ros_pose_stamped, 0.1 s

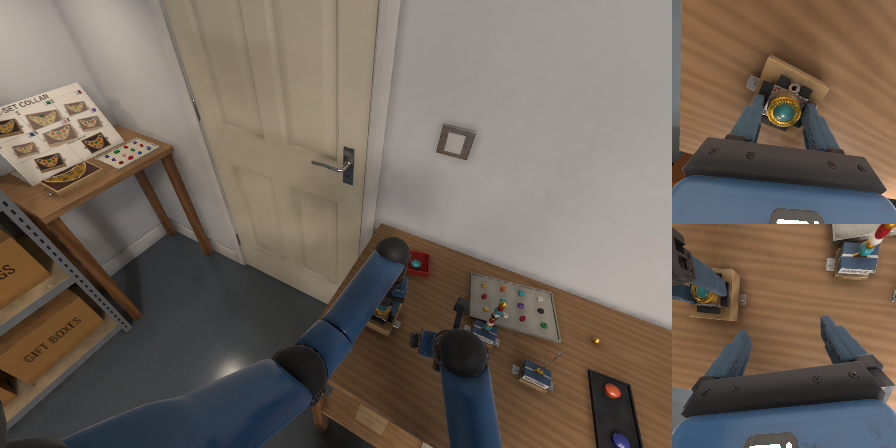R 452 -181 102, 47 -6 -88, -13 -99 0, 94. L 568 -62 49, 0 0 -100, -12 -99 0, 54. Base. Camera 112 10 802, 71 9 -70, 12 -99 0
right_pose: {position: {x: 0.4524, y: -0.1810, z: 0.1017}, orientation: {x: 0.968, y: -0.062, z: 0.242, w: 0.016}}
right_gripper: {position: 0.0936}
left_pose: {position: {x: 0.5681, y: -0.0623, z: 0.0495}, orientation: {x: -0.998, y: 0.059, z: 0.002, w: 0.001}}
left_gripper: {position: 0.0538}
base: {forward: 0.0000, left: 0.0000, turn_left: 0.000}

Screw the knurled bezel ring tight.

right_pose: {position: {x: 0.4522, y: -0.1810, z: 0.1017}, orientation: {x: 0.968, y: -0.062, z: 0.242, w: 0.016}}
left_pose: {position: {x: 0.5683, y: -0.0623, z: 0.0502}, orientation: {x: -0.999, y: 0.051, z: 0.002, w: 0.001}}
base: {forward: 0.0000, left: -0.0001, turn_left: 0.000}
